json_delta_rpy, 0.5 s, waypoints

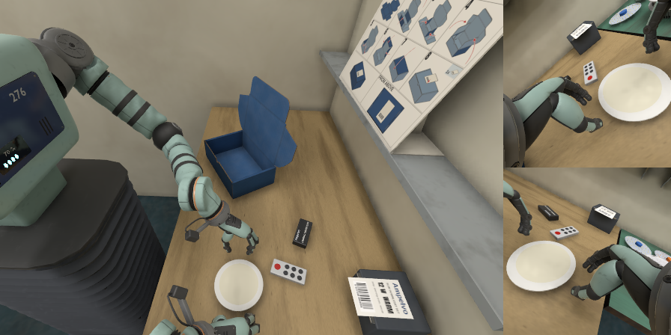R 489 -213 839, -1 41 -91, 100 1 -1, 40, tips 13 13 104, 18 65 105, 3 66 105. L 490 -57 839, 0 -18 -98, -100 0 0, 38, tips 12 -14 104, 18 -65 105, 3 -65 105. Base. Camera 506 -343 1405, 2 73 -68, 100 1 3

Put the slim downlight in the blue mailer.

{"right": {"position": {"x": -0.9, "y": 4.9, "z": -24.7}, "thumb": {"thumb_x": 0.1, "thumb_y": -0.1, "thumb_z": 0.0}, "index": {"index_x": 0.8, "index_y": 0.0, "index_z": 0.0}, "middle": {"middle_x": 0.0, "middle_y": -0.6, "middle_z": 0.0}}, "left": {"position": {"x": 0.1, "y": -2.9, "z": -23.5}, "thumb": {"thumb_x": 0.1, "thumb_y": 0.2, "thumb_z": 0.0}, "index": {"index_x": 0.0, "index_y": 0.1, "index_z": 0.0}, "middle": {"middle_x": 0.0, "middle_y": -0.2, "middle_z": 0.0}}}
